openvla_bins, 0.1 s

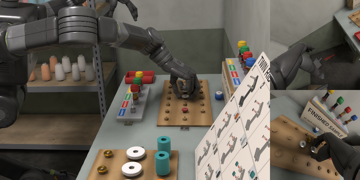R 168 17 1180, 11 92 38, 97 -1 -25, 24, tips 15 28 124, 23 67 125, 7 66 125, -10 40 66, -21 40 59. L -57 -315 1563, 7 92 39, -99 11 -8, 96, tips 15 12 123, 21 -106 124, 4 -106 125, -13 -107 122, -28 -104 102. Base. Camera 508, -7 -92 -39

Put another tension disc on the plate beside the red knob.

128 128 128 128 128 128 10 128 130 128 127 127 129 128 127 128 128 128 128 128 128 128 128 128 128 128 128 128 255 128 128 128 128 128 128 128 128 128 128 128 128 128 128 128 128 128 128
